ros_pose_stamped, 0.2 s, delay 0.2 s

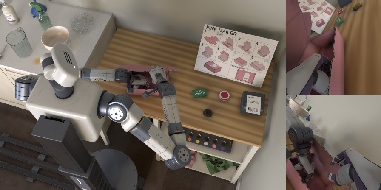R 415 -276 1022, 40 23 -89, 74 50 46, 32, tips 15 34 125, 21 73 128, 3 90 132, -14 81 125, -27 75 110. L 447 -183 817, 0 1 -100, -60 80 1, 40, tips 13 -20 124, 20 -73 125, 5 -76 125, -12 -81 121, -27 -83 109. Base. Camera -503 -559 2399, 49 19 -85, 26 -96 -7
right_pose: {position: {x: 0.4149, y: -0.2756, z: 1.0216}, orientation: {x: 0.460, y: 0.855, z: 0.200, w: 0.127}}
right_gripper: {position: 0.0319}
right_thumb: {thumb_x: 0.0148, thumb_y: 0.0343, thumb_z: 0.1249}
right_index: {index_x: 0.0207, index_y: 0.0727, index_z: 0.1279}
right_middle: {middle_x: 0.0027, middle_y: 0.0896, middle_z: 0.1317}
right_ring: {ring_x: -0.0142, ring_y: 0.0812, ring_z: 0.1251}
right_little: {little_x: -0.0274, little_y: 0.0748, little_z: 0.1103}
left_pose: {position: {x: 0.4471, y: -0.1832, z: 0.8172}, orientation: {x: 0.318, y: -0.948, z: -0.003, w: 0.001}}
left_gripper: {position: 0.0398}
left_thumb: {thumb_x: 0.0135, thumb_y: -0.0201, thumb_z: 0.1240}
left_index: {index_x: 0.0203, index_y: -0.0734, index_z: 0.1246}
left_middle: {middle_x: 0.0046, middle_y: -0.0764, middle_z: 0.1246}
left_ring: {ring_x: -0.0125, ring_y: -0.0808, ring_z: 0.1213}
left_little: {little_x: -0.0273, little_y: -0.0827, little_z: 0.1095}
base: {forward: 0.0000, left: 0.0000, turn_left: 0.000}

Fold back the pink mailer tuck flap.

right_pose: {position: {x: 0.4169, y: -0.2735, z: 1.0150}, orientation: {x: 0.465, y: 0.856, z: 0.192, w: 0.117}}
right_gripper: {position: 0.0510}
right_thumb: {thumb_x: 0.0148, thumb_y: 0.0344, thumb_z: 0.1248}
right_index: {index_x: 0.0212, index_y: 0.0878, index_z: 0.1275}
right_middle: {middle_x: 0.0060, middle_y: 0.1143, middle_z: 0.1268}
right_ring: {ring_x: -0.0121, ring_y: 0.1073, ring_z: 0.1214}
right_little: {little_x: -0.0259, little_y: 0.0947, little_z: 0.1062}
left_pose: {position: {x: 0.4451, y: -0.1833, z: 0.8122}, orientation: {x: 0.322, y: -0.947, z: -0.003, w: -0.001}}
left_gripper: {position: 0.0383}
left_thumb: {thumb_x: 0.0149, thumb_y: -0.0218, thumb_z: 0.1242}
left_index: {index_x: 0.0213, index_y: -0.0759, index_z: 0.1252}
left_middle: {middle_x: 0.0044, middle_y: -0.0778, middle_z: 0.1253}
left_ring: {ring_x: -0.0125, ring_y: -0.0810, ring_z: 0.1213}
left_little: {little_x: -0.0280, little_y: -0.0827, little_z: 0.1093}
base: {forward: 0.0000, left: 0.0000, turn_left: 0.001}
